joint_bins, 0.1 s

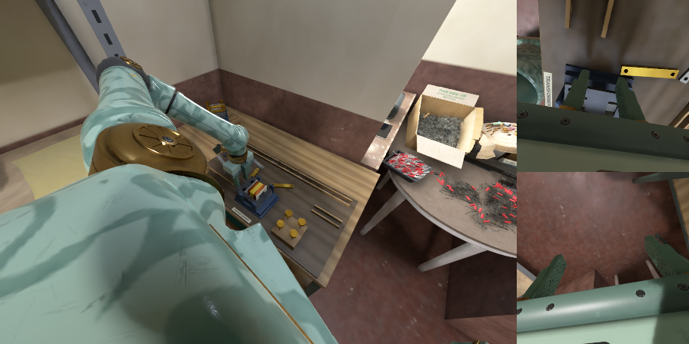R joints 66 47 -77 122 108 -114 110, 371 -187 976, 0 -1 -100, 0 100 -1, 110. L joints 57 96 -94 114 91 -58 -32, 257 493 887, 2 -2 -100, 94 35 1, 37. Torso joints 402. Base. Head 60 48. Camera 86 69 1437, 34 58 -74, 86 -51 0

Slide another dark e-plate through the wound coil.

128 128 128 128 128 128 128 255 128 126 129 130 127 126 132 87 128 128 128 128 128 128
